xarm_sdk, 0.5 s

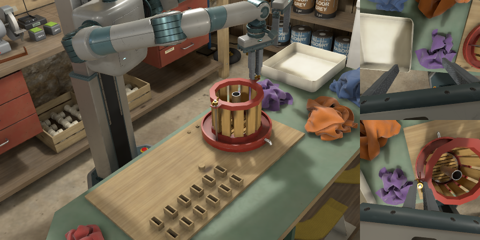R 663 61 212, 0 0 -100, -57 -82 0, 16. L 666 341 257, 0 0 -100, 0 -100 0, 128. Base. Camera 1143 -1193 967, -46 68 -58, 86 51 -9
right.set_servo_cartesian([663.4, 60.6, 212.4, -179.9, 0.3, -34.6])
right.set_gripper_position(107)
left.set_servo_cartesian([665.9, 340.7, 256.8, 179.9, 0.1, 0.0])
left.set_gripper_position(850)
base.move(0.0, 0.0, 0.0)

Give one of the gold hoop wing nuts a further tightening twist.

right.set_servo_cartesian([664.6, 59.6, 212.3, -180.0, 0.3, -35.7])
right.set_gripper_position(363)
left.set_servo_cartesian([666.1, 340.7, 256.7, 179.9, 0.1, 0.0])
